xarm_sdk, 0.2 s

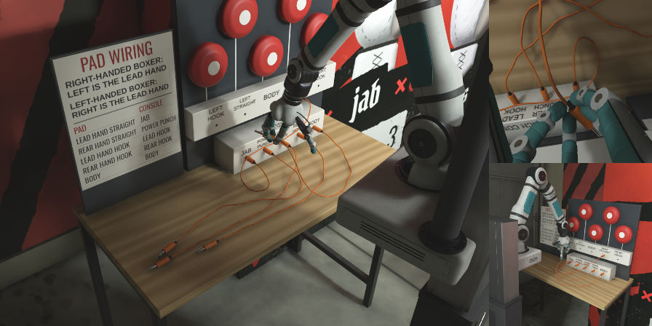R 542 -40 181, 29 3 -96, 89 36 28, 89, tips 0 -119 127, 12 -3 147, 14 14 147, -12 15 148, -12 -4 147. Base. Camera -245 955 942, 56 -61 -56, -73 -68 1
arm.set_servo_cartesian([542.1, -39.8, 180.8, 163.7, 4.3, 110.6])
arm.set_gripper_position(479)
arm.move_thumb(0.0, -118.7, 127.0)
arm.move_index(11.9, -3.4, 146.9)
arm.move_middle(13.6, 14.1, 146.7)
arm.move_ring(-12.5, 14.8, 147.6)
arm.move_little(-11.8, -3.5, 146.9)
base.move(0.0, 0.0, 0.0)

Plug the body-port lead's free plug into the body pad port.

arm.set_servo_cartesian([569.0, -97.5, 189.5, 162.7, 3.5, 97.5])
arm.set_gripper_position(398)
arm.move_thumb(0.0, -118.7, 126.9)
arm.move_index(11.9, -3.3, 146.9)
arm.move_middle(0.3, 13.1, 142.2)
arm.move_ring(0.8, 13.2, 142.8)
arm.move_little(-11.7, -3.4, 147.0)
